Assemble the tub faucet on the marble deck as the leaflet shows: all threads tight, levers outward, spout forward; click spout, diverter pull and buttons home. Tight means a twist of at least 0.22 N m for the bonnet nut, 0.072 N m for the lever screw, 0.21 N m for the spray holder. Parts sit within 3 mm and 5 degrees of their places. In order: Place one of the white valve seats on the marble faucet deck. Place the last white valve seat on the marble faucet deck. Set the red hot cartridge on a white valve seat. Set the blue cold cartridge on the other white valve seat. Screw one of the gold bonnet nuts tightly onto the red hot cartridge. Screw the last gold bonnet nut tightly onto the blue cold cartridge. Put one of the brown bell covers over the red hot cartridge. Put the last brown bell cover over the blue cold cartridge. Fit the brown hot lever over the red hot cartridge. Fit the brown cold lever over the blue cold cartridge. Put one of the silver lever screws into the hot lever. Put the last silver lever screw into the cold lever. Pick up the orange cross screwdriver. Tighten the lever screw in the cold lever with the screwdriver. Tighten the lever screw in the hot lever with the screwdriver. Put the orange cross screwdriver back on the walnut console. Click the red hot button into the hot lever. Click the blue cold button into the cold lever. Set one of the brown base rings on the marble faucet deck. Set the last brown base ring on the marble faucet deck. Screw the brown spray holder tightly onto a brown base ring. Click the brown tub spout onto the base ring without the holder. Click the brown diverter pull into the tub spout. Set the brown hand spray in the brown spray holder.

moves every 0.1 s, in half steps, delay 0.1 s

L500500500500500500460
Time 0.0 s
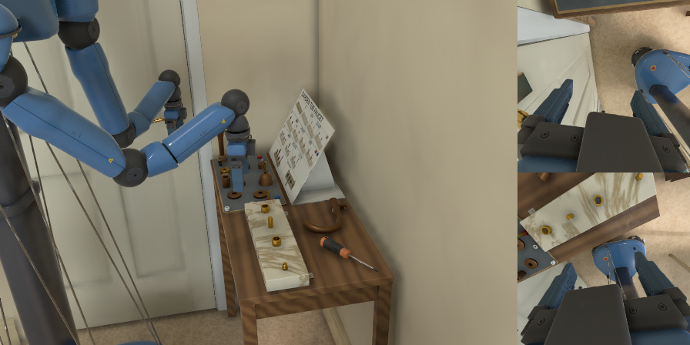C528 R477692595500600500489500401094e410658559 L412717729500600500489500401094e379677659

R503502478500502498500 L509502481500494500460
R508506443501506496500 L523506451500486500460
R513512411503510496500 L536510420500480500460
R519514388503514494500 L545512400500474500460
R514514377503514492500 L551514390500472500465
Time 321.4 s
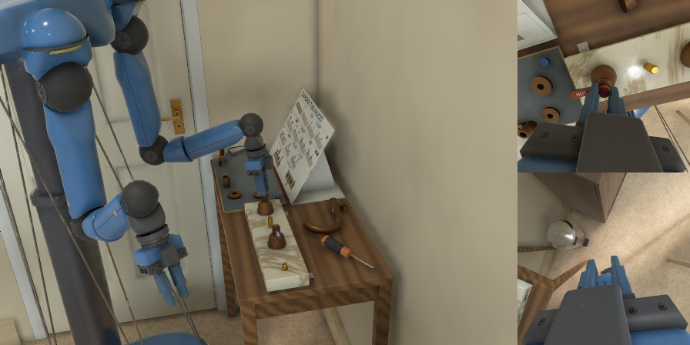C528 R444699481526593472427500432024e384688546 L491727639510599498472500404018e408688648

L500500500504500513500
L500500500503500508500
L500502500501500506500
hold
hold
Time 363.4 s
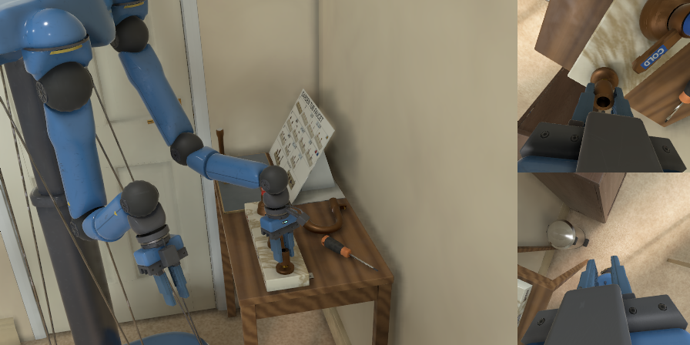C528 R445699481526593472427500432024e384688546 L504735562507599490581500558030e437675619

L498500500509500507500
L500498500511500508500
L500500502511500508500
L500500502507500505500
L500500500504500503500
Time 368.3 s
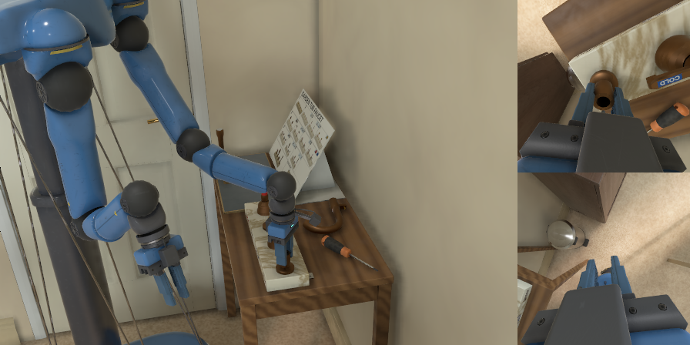C528 R445699481526593472427500432024e384688546 L504737562500600500546500589030e443670613

hold
hold
L496500499500500500510
L496500499500500502508
hold
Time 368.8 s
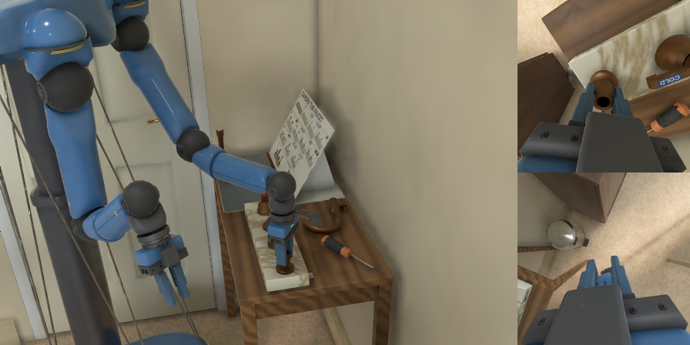C528 R445699481526593472427500432024e384688546 L504737562500600500546500589030e443670613

hold
L502498500500490500500
L502498500500450500500
L502498500500406500500
L500500500500386500500
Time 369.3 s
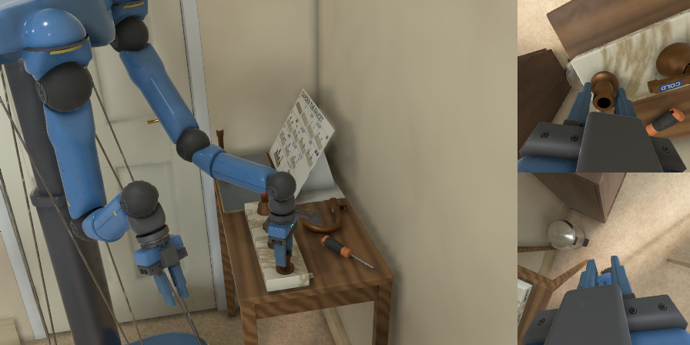C528 R444699481526593472427500432024e384688546 L503737562499600500531500595038e443670613

L500500500500384500500
L500498500500384500500
L500498500500384500500
L500500502500382500500
L500500502502382500500
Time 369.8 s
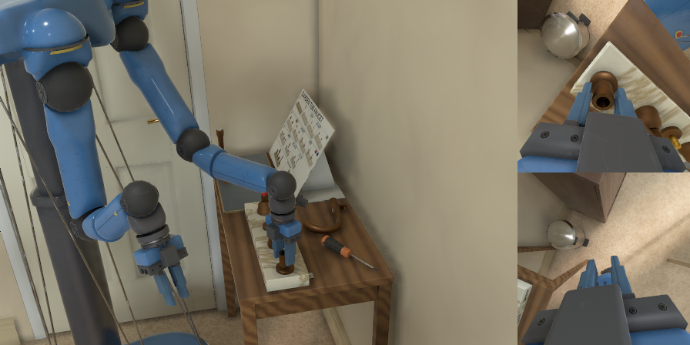C528 R445699481526593472427500432024e384688546 L504736562499600499429500571038e443670613

L500500500502384500500
L500500500500384500500
L500500500500384500500
L498500500500384500500
L498498500500384500500
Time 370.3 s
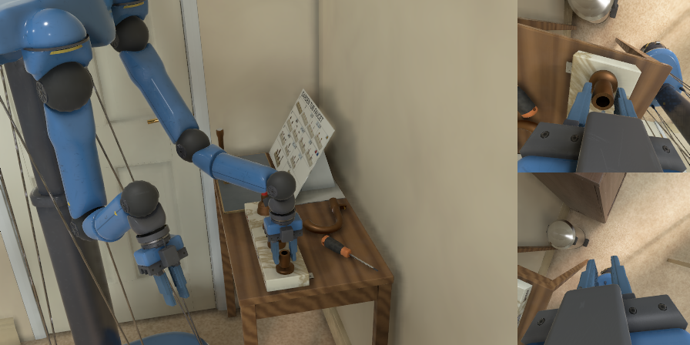C528 R445699481526593472427500432024e384688546 L504737562500600500406500467038e443670614

L500498500500384500500
L500500500500382500500
L500500500500382500500
L500500500500384500500
L500500500500384500500
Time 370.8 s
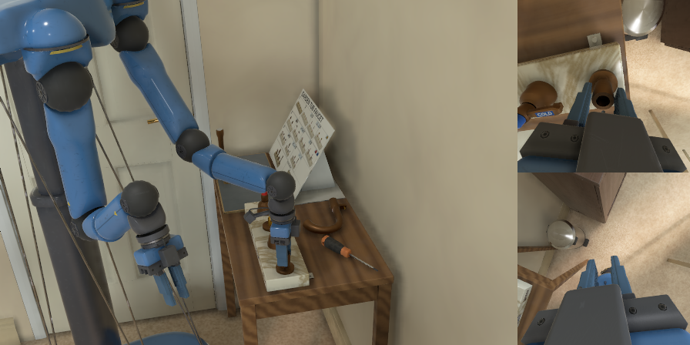C528 R445699481526593472427500432024e384688546 L504737562500600500488500401038e443670613

L500500500500384500500
L500498500500382500500
L500498500500382498500
L500500500500384498500
L498500500500384500500
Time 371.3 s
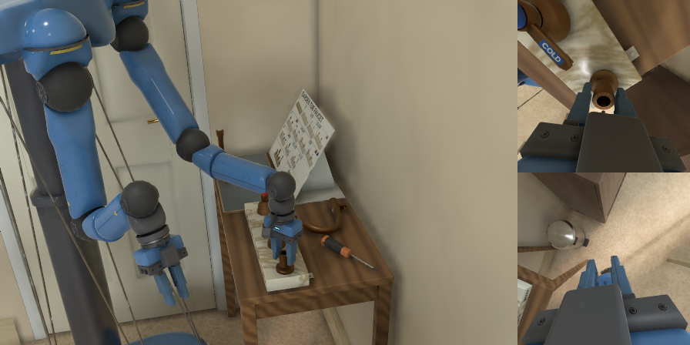C528 R445699481526593472427500432024e384688546 L504737562500600501584500446038e443670613

L500498500500384500500
L500498500500382500500
L500500502500390500484
L500500500500434500500
L500500500500478500500
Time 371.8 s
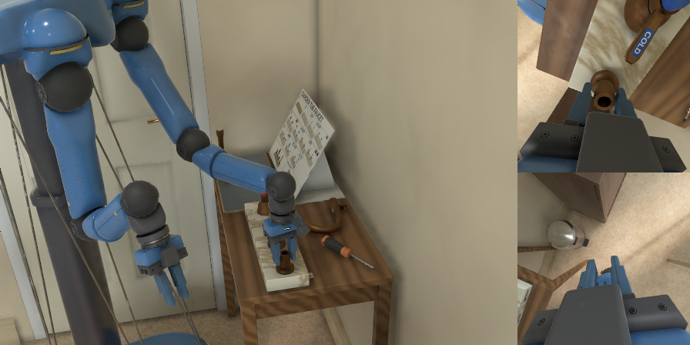C528 R445699481526593472427500432024e384688546 L504737562500600501587500550038e443670613

hold
hold
hold
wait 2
L498500500500550500500
L498500500500600500500
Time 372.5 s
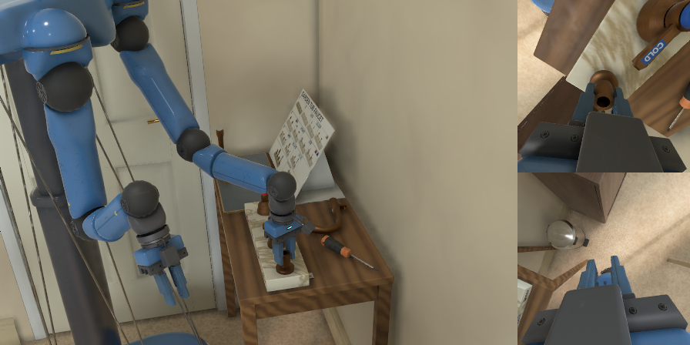C528 R445699481526593472427500432024e384688546 L504737562500600501584500554030e443670613

L498500500500616500500
L498500500500616500500
L498500500500616500500
L498500500500618500500
L496500499500618500500
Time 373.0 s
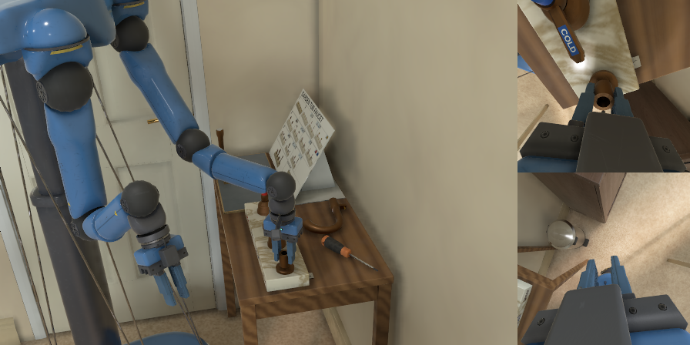C528 R445699481526593472427500432024e384688546 L504737562501600501587500450030e443670613

L496500499500618502500
L496500499500618502500
L496500499500618500500
L496500499500618500500
L498500500500618500500
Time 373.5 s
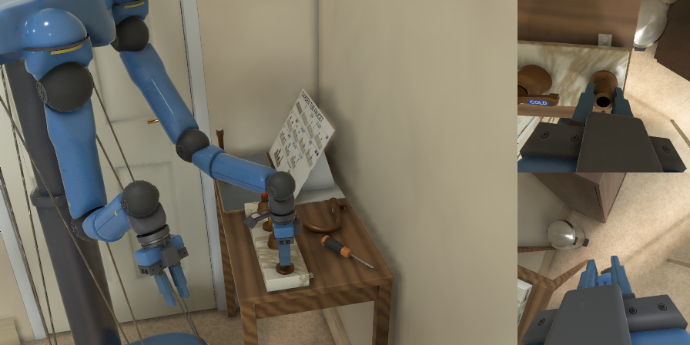C528 R445699481526593472427500432024e384688546 L504737562501600500493500400030e442670614

L498500502502618500500
L498500502502618500500
L498500500500618500500
L498500500500616500500
L498500500502616500500
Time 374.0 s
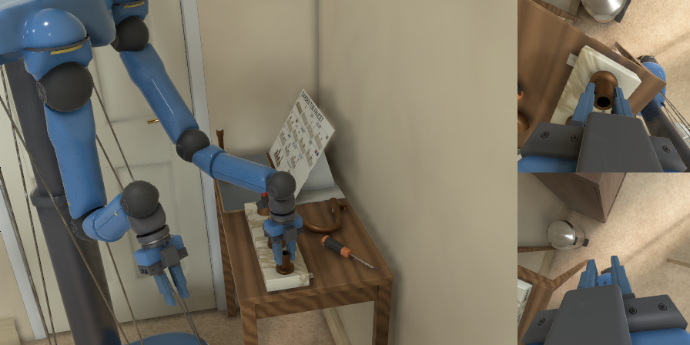C528 R445699481526593472427500432024e384688546 L504737562500600499407500463030e443670614

L498500500500618500500
L498500500500616500500
L498500500500616500500
L498500500500616500500
L498500500500618500500
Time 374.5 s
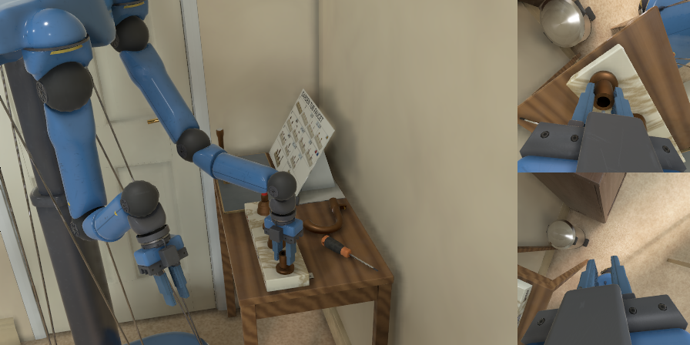C528 R445699481526593472427500432024e384688546 L504737562499600500426500567030e443670613

L498500500500618500500
L498500500500616500500
L498500500500616500500
L498500500500610500500
L498500500500568500500
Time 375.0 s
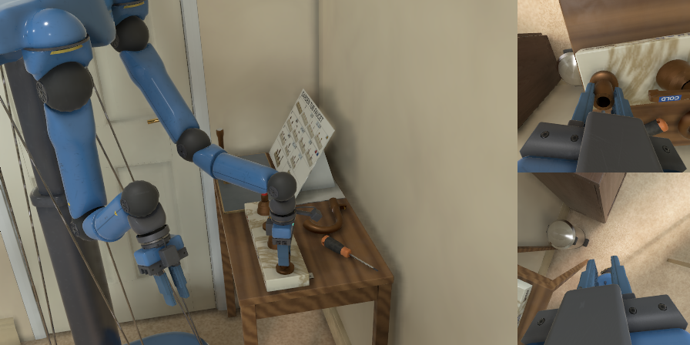C528 R445699481526593472427500432024e384688546 L504737562499600501527500596030e443670613

L498500500500524500500
hold
hold
L498500500500498500510
L498500500500498500508
hold
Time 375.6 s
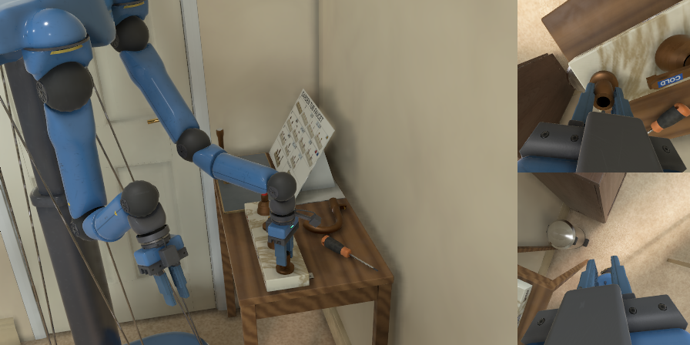C528 R445699481526593472427500432024e384688546 L504737562500600501546500589030e443670613

hold
L500498500500492500500
L500498500500450500500
L500498500500406500500
L500500500500386500500
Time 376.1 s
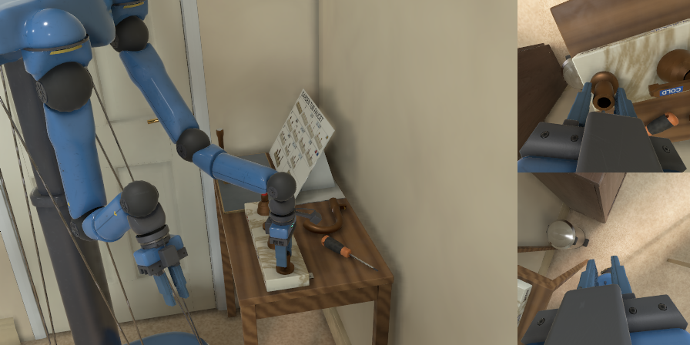C528 R445699481526593472427500432024e384688546 L503737562499600501521500598038e443670613

L500500500500382500500
L500500500500384498500
L500498500500384498500
L500498500500382500500
L500500502500384500500
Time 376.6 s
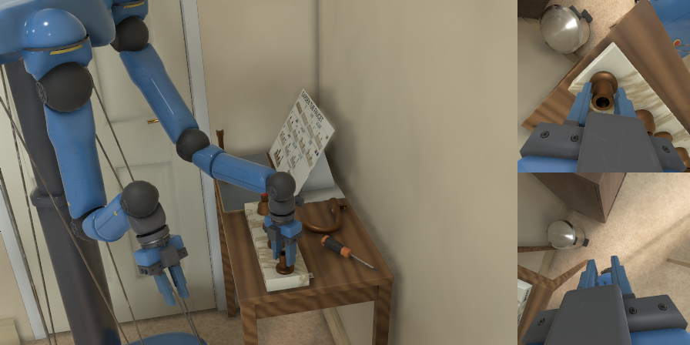C528 R445699481526593472427500432024e384688546 L503737562500600500422500562038e443670613

L500500502500384500500
L500500500500384500500
L500500500500382500500
L500500500500384500500
L498498500500384500500
